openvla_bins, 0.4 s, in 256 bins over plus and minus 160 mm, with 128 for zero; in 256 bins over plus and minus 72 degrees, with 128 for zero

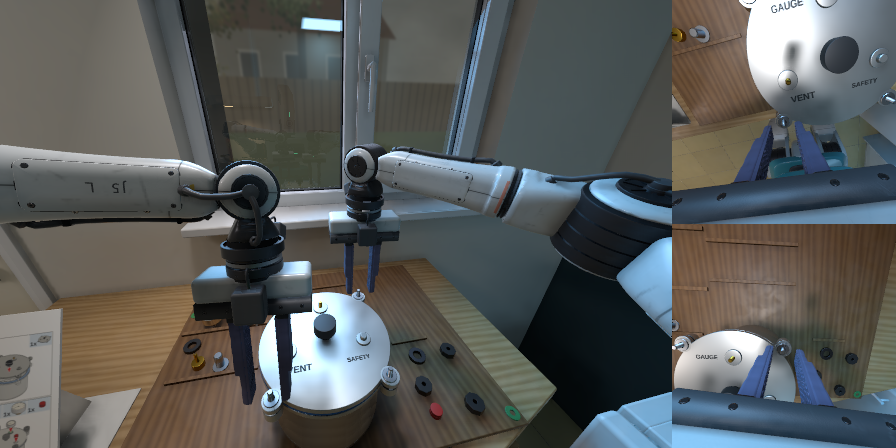R 52 133 486, 0 91 41, 100 -4 8, 36. L -91 217 298, 3 98 19, 99 -4 9, 36. Base. Camera 514, 0 -91 -41

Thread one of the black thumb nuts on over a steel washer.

171 140 96 128 118 123 101 96 98 109 135 95 116 100 128 128 128
